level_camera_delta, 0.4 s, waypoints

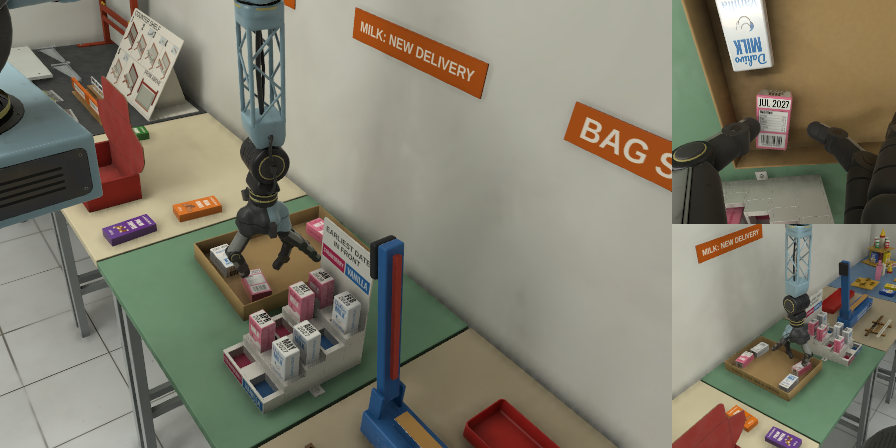R -100 853 1054, -1 100 0, 89 1 45, 55, tips 0 -40 176, 30 122 159, 0 38 178, -30 124 157. Camera 925, 5 57 82, 100 -8 0

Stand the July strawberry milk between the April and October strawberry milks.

R481492508504500492500t500499500i500504496m500500500r500500501
